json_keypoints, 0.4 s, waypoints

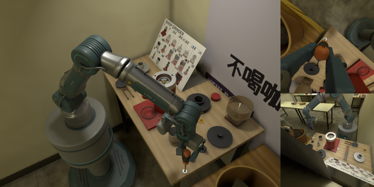R 435 -446 167, 1 1 -100, -50 87 0, 31. Base. Camera 206 -814 980, 15 67 -73, 94 -32 -10
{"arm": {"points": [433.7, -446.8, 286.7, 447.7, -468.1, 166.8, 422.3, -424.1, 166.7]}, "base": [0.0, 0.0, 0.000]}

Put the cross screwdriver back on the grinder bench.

{"arm": {"points": [434.5, -454.6, 287.4, 446.1, -471.8, 167.4, 425.6, -436.1, 167.3]}, "base": [0.0, 0.2, 0.000]}
